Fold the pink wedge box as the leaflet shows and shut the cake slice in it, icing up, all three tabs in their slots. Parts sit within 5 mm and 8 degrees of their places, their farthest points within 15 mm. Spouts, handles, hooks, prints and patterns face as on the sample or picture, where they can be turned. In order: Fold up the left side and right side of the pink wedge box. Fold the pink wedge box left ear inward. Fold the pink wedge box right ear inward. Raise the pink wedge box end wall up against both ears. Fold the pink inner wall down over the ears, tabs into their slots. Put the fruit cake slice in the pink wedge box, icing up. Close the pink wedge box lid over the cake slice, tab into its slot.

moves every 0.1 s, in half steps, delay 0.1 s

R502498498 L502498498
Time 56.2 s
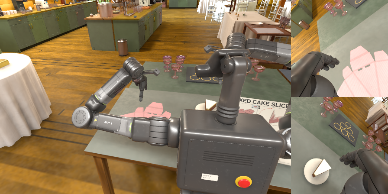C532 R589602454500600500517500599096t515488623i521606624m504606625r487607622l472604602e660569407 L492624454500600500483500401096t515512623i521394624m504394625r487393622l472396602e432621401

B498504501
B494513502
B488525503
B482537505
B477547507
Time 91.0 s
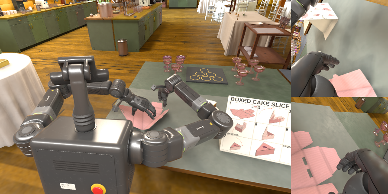C532 R519657479500600500473500596054t515514624i521581625m504585625r488585622l472587609e572629396 L491653440514592536406501533096t515512623i521394624m504393625r487393622l473398604e385609446

R436506505 L484528457525526489500
R440512503t500499500 L484532459525526487500
R442518503 L484536459525526485500
R452530502 L486540463525524485500
R464544500 L487550469525524483500
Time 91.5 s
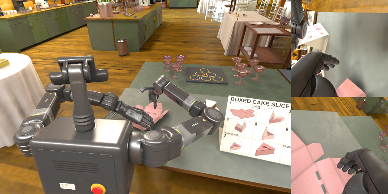C532 R504661480500600500473500596061t515509624i521584625m504585625r488585622l472587609e566631404 L488661430533580550416501555096t515512623i521394624m504393625r487393622l473398604e379618446

R480552499 L489560479525524483500
R492558500 L491572490525522481500
R496550498 L494562494521518485500
R498536498 L496534498
R498522498500500500500 L500506506
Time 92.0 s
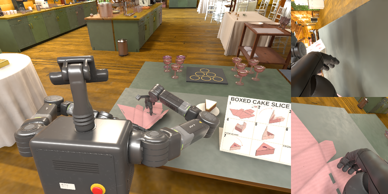C532 R500675480500600500474500596061t515509624i521584625m504585625r488585622l472587609e564638403 L487676427553563556428500569096t515512623i521394624m504393625r487393622l473398604e372635442

R500516498 L505500520
R500512498 L507500530e504476506
L508500532e504472508
L509500530
L509500530
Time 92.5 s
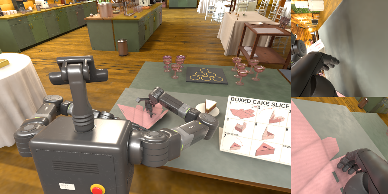C532 R500677481500600500474500596061t515509624i521584625m504585625r488585622l472587609e564638403 L488676433554563556428500569096t515512623i521394624m504393625r487393622l473398604e373630443

Rt500501500 L511498529t500496501i500509501m500505500r500505500l500505503
L511496527
L509498522t500494501i500507500m500505500l499505502
Rt500502500 L507498516500498498500t499493500i500506500m500505500r500504499l499505502
Rm500500501 L507498512500494498500t499494500i500506500m500505500l500506502
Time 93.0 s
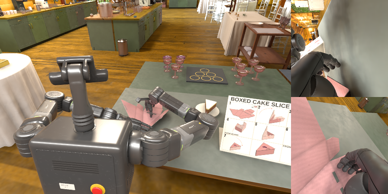C532 R500677481500600500474500596061t515508624i521584625m504584625r488585622l472587609e564638403 L491677440553563556428500569090t516506624i521404625m504399625r487398622l473407608e375627444

L506496508500492500500t499495500i500506500m500505500r500504500l500506501
L506496506500490500500t500499500i500506500m500505500r500506500l500503500
L504498506500490500500i500506500m500505500r500506500l499500499
L502498506500490500500i500506500m500505500r500505500l499497498
Rt500503500 L502496506500490500500i500506500m500505500r500506500
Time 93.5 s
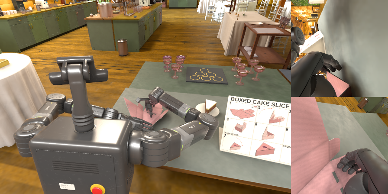C532 R500677481500600501474499596061t515508624i521584625m504584625r488585622l472587609e564638403 L492677442549563560422500563075t516501624i521414625m504407625r487407621l474418611e376632444

L502496506502492500500i500505500m500505500l499496498
L500496508500492500500i500505500m500505500r500505500l499492498
Rm501500500 L498494510500490500500i500505500m500505500r500505500
Rt500503501 L497494512500490500500t499501500i500505500m500505500r500505500
Rt500504501 L497494512500492500500i500505500m500505500r500500501
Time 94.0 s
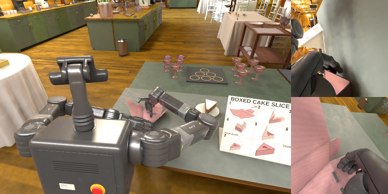C532 R500677481500600501474499596061t515508624i521584625m504584625r488585622l472587609e564638403 L493676444544563564417500556067t516501624i521423625m504415625r488414621l473411609e377635443

Rt499504501 L497494514500490500500i500504500m500505500r500498500
R498510498 L497492514500490500500i500504500m500505500
L497492516i500504500m500505500
Rt500504500i500497500m499499500 L499492518500496500500i500504500m500505500
Rt501510499i500494500m499497500 L499494516i500504500m500499500
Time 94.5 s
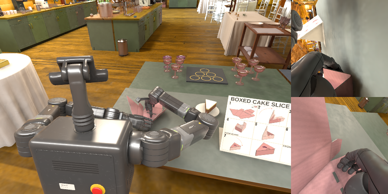C532 R500677481500600500474500596061t515509625i521584625m505584625r488585622l472587609e564638403 L492675448539563567414500550062t515502624i521429625m504422625r488413621l472410609e377636443

Rt501517498i500491499m500495499 L499494512t500491501m500501500r500501500
L500494510t501475501i500510498m500505499r500503500l500501500
Rt500508499i500499500m500499500 L500496506t502462497i499517495m500510498r500505500
Rt500488501i500509501m500504501 Lt502467495i499519493m500509497r500506500l500502501
Rt499484501i500510501m500505501 Lt501472492i499522492m500511497r500505500l500503501
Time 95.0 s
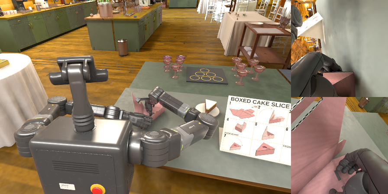C532 R500677481500600500473500596042t515521623i521576625m504580624r488585622l472587609e564638403 L492674451538563567413500549030t516479625i521438624m504430624r488417621l472411609e377634443

Rt499482501i500510501m500505501 Lt501474491i499528491m501515498r500505500l500502501
Rt499484500i500504500 Li498528490r500505500
Rt500486500i500499500m500502500 Lt502471490i499529488m500511498r500505500l500499500
Rt500489499 L498498502t502469489i499526488m500508498r500505499
Li498525488m500506497r500505499l500499500
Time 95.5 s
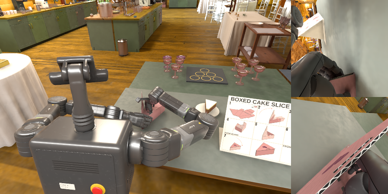C532 R500677481499600500474499596064t515506624i521585626m504585625r488585622l472587609e564638403 L493674451539563567413501550023t516479625i521442625m504440624r488425621l472413610e377635443

R498498500500500500500t500495500 L498498500500500500500r500504500
Rt500499501m499501501
Rt500504501 Lt501468489r500503500
Rt500508500 Lr500504499
Rt500507500
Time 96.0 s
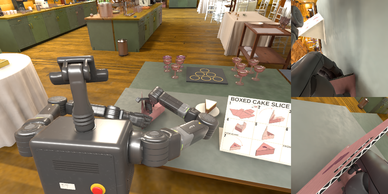C532 R500677481499600501473499596067t515503625i521585626m504585626r488585622l472587609e564639403 L493674451539563567413501550023t516480624i520443625m504440624r488431621l472412610e377634443

R500500496t500506500
R502506494m500499500 L498498500502500500500m500506498r500502500
R502510494498500498500t500503500
Rt500503500 L498498500
R500510496t499502500 L498500500m501507497r500502500
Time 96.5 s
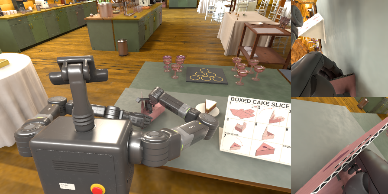C532 R500677481500600500473500596061t516509624i521585626m504586625r488585622l472587609e564638403 L493674451539563567413501550023t516479624i520443625m504440624r488434620l472412610e377635443

Rm500497500
L498502500
Lt501468489m500507497r500502500
Rt498502500m500496500
hold
Lt501468489i499524489r500502500
Rt498503500r500499500l500499500
R500504496t499507500i500494500m500493500r500494500l500493500
R500494496i500493500m500492500r500493500l500495500 L498500500r500502500
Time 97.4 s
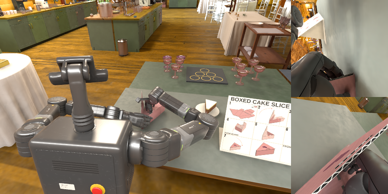C532 R500677480500600500474500596060t516510624i521584626m504585625r488585622l472586609e564638403 L492674451539563567413501550023t516480624i521443625m504441624r488439620l472412610e377635443

R500476498t501517498i500492499m500496499r500496500l500497500 L498500498502498502500
R500458498500498500500t502531492i500484497m500492498r500495500l500496500 L498500492
R500442496502494500500t502531491i500483497m501491498l500495500 L501500482500498502500
R498436492500490500500t499490502i500502501m500501501r500499500l501500500 L501500472t502467489m500507496r500503499
R496438490500484500500t498480506i500507502m500500502r500497500l500497500 L502500464500496500500
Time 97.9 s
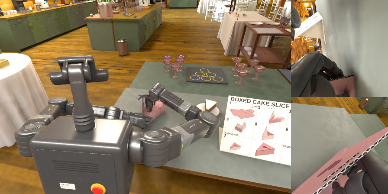C532 R501669480500600500471500596010t517543618i521565623m504572623r488576622l472578609e565634404 L493674449538563568413500549023t513481624i521444625m504441624r488439621l472412610e378636443

R498446492500480500500t499479505i500508501m500502501r500499500l500499500 L502500462
R498466496500486500500i500502500m500499500 L501500474
Rt500497500 Lt505466489i498521490
L498500496
hold
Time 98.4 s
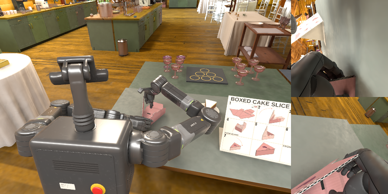C532 R501660479500600500461500592040t515519624i521574625m504574625r488575622l472577609e565631404 L493674444537562569412500547023t514481624i523445625m504441623r488439621l472412610e380639443

R498498498 L498498498500500500500
hold
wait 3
R498482500500488500500 L499500486500498500500t505467490i496519491
R496470502502476500500 L499502474498498500500t504475494i496516493m501505498r500502500l500498499
R496472504502476500500 L499502472498498500500t504475493
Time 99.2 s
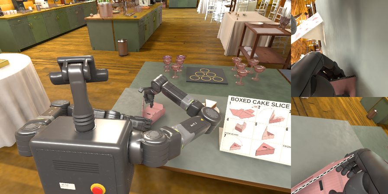C532 R501657479500600500454500589040t515519624i521574625m504574625r488575622l472577609e565630404 L493674442536562569411500546023t514481624i521444625m504441623r488439621l472413610e380641442

R496484502500484500500 L501504480t505471491i498518491m500506497l500499500
R496492500 L501502488t505467489i500521490m500506497r500503499
Lt505466489i502522490r500503499
Lt505470491i503520491
Lt504467489i500522489
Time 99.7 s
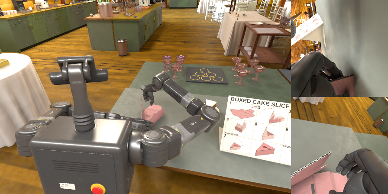C532 R500655480500600500448500585040t515519624i521574625m504574625r488575622l472577609e565630405 L493674440535562570411500546022t516480624i521444625m504442623r488441621l472412610e381642442

hold
Lt504461486i497528488m500511497
hold
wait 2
R496498500
hold
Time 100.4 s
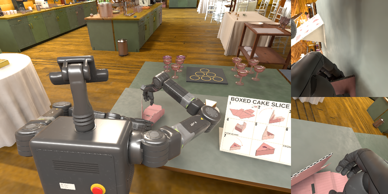C532 R500655480500600500448500585040t515519624i521574625m504574625r488575622l472577609e565630405 L494674439536562569411500546021t515481624i521446626m504444624r488442620l472412610e381642442

hold
hold
R490500504500490498500
R481502511500482498500
R471504521500474500500
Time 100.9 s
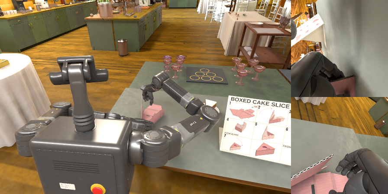C532 R498656481500600500443500582040t515519624i521574625m504574625r488575622l472577609e563630407 L494674439536562569411500546021t515481624i521446626m504444624r488442620l472412610e381642442

R465508524502468500500
R463518524502464500500 Lm501511495r500501500
R465532520500464500500
R472554509500468500500
R482568499500476500500
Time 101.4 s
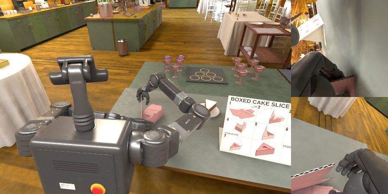C532 R490663486500600500421500561040t515519624i521574625m504574625r488575622l472577609e555634413 L493674439536563569411500546021t515481624i521446626m504444624r488442621l472412610e381642442

R508550496500486500500
R532518498
R548498496
R547496490e527492479
R541498482
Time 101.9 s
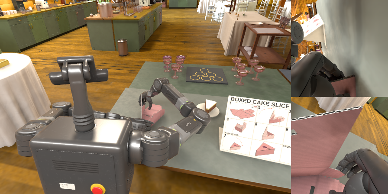C532 R497670485500600500417500556040t515519624i521574625m504575625r488575622l472577609e558637410 L494674439536562569411500546021t515481624i521446626m504444624r488442621l472412610e381642442

R531498474
R520498465
R510498460
R502498458
R496498460
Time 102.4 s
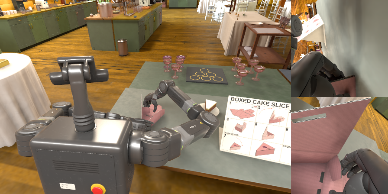C532 R503670477500600500417500556040t515519624i521575625m504575625r488575622l472577609e565637402 L494674439536562569411500546021t515481624i521446626m504444624r488442621l472412610e381642442

R492496466
R491498474 Li497527486m501511494r500501500
R493498484
R498496494500500500500i501499501
R508484508500510500500
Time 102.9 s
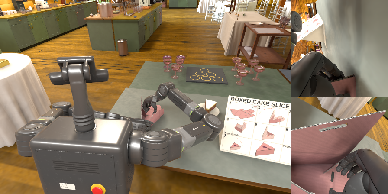C532 R502670472500600500418500557040t515519624i521574625m504575625r488575622l472577609e568637399 L493674439536562569411500546021t515481624i521446626m504444624r488442621l472412610e381642442

R519470519500522500500
R531456530500532500500i501500500
R540454534500538500500
R561466525502540500500i500501499
R582484512500538498500
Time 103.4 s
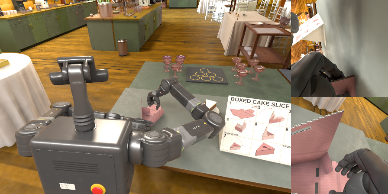C532 R511661478500600500436500577040t515519624i522574626m504575625r488575622l472577609e569633398 L493674439536563569411500546021t516481624i521446626m504444624r488442621l472412610e381642442

R582506500500534498500
R566524497500530500500i499500500e524496461
R538540500500522500500
R514544505502514500500 Lm501512493
R483532513504506500500
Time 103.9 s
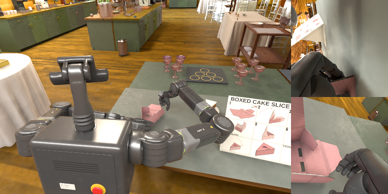C532 R526668479500600500456500590040t515519624i521574625m504574625r488575622l472577609e574633390 L493674439536562569411500546021t515481624i521446626m504444624r488442621l472412610e381642442

R465512524508502502500
R455498528508500502500
R453496522508498504500
R453494510510498504500 Lr500503499
R458494500510496504500
